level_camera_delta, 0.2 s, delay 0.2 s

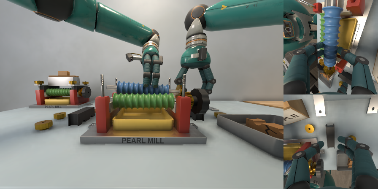R 173 30 317, 0 100 -1, 100 0 0, 35, tips 0 -26 145, 12 26 147, -12 26 147. L 22 8 262, -6 80 -60, -3 59 80, 31, tips 0 24 144, 12 -24 146, -12 -24 146. Base. Head 1 6. Camera 107, 0 10 99, 100 0 0

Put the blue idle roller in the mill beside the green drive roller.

R500500500500500500501t500500500i500500500m500500500 L502505500500500500485t500461477i500534485m500534485 B500500500 E499500
